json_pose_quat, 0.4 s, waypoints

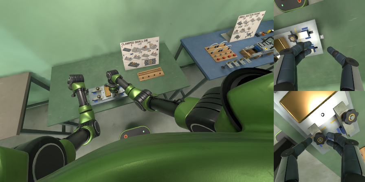R 534 74 94, 13 -6 -99, 87 -47 14, 38, tips 0 -28 146, 12 27 146, -12 27 146. L 558 353 170, 0 -1 -100, 29 96 -1, 41, tips 0 30 145, 12 -29 146, -12 -29 147. Base. Camera 95 -14 957, 42 -11 -90, -25 -97 0
{"right": {"position": [0.534, 0.074, 0.094], "rotation": [0.060, 0.857, 0.510, 0.038], "gripper": 0.038, "thumb": [0.000, -0.028, 0.146], "index": [0.012, 0.027, 0.146], "middle": [-0.012, 0.027, 0.146]}, "left": {"position": [0.558, 0.353, 0.170], "rotation": [0.001, -0.147, -0.989, 0.004], "gripper": 0.041, "thumb": [0.000, 0.030, 0.145], "index": [0.012, -0.029, 0.146], "middle": [-0.012, -0.029, 0.147]}, "base": [0.000, 0.000, 0.000]}

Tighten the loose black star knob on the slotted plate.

{"right": {"position": [0.537, 0.071, 0.095], "rotation": [0.035, 0.484, 0.873, 0.058], "index": [0.012, 0.028, 0.147]}, "left": {"position": [0.558, 0.353, 0.171], "gripper": 0.042}}
